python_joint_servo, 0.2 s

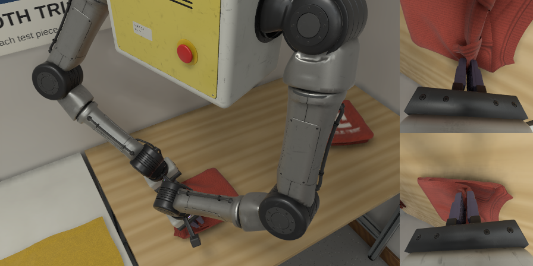R joints -12 13 -96 79 -37 -82 37, -37 -35 53, 41 -14 -90, -85 30 -44, 8. L joints -30 27 -62 92 -48 -45 -15, 13 105 54, 41 -14 -90, -85 30 -44, 7. Torso joints 666. Base. Camera -492 -436 998, 55 47 -70, 65 -76 0
right.servo_j([-0.208, 0.235, -1.683, 1.378, -0.638, -1.436, 0.648])
right.gripper.move(0.008)
left.servo_j([-0.517, 0.464, -1.078, 1.597, -0.841, -0.783, -0.269])
left.gripper.move(0.007)
torso.move(0.666)
base.move(0.000, 0.000, 0.000)

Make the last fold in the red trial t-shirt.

right.servo_j([-0.209, 0.234, -1.683, 1.373, -0.639, -1.434, 0.651])
right.gripper.move(0.006)
left.servo_j([-0.516, 0.463, -1.078, 1.592, -0.843, -0.779, -0.267])
left.gripper.move(0.006)
